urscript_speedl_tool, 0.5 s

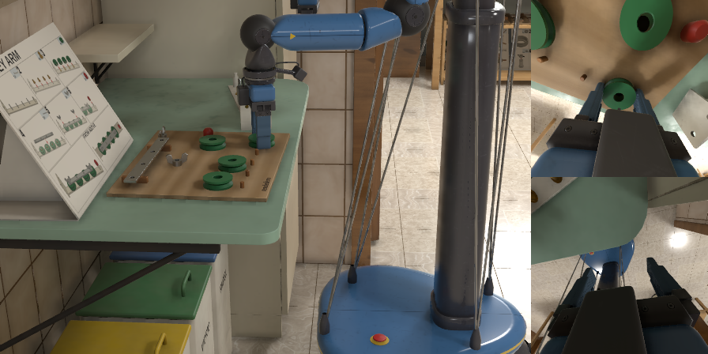R 102 466 2174, 0 100 0, 13 0 99, 94. L -23 574 1694, 0 100 0, -16 0 99, 54. Base. Camera 597, -1 36 93, 100 2 0

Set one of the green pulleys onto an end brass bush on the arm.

speedl(in_tool([0.000, 0.000, 0.000, 0.00, 0.00, 0.00]), a=5) # right
rq_move(0) # right
speedl(in_tool([-0.001, 0.010, -0.072, 0.00, 0.00, 0.00]), a=5) # left
rq_move(124) # left
set_base([0.000, 0.000, 0.000])
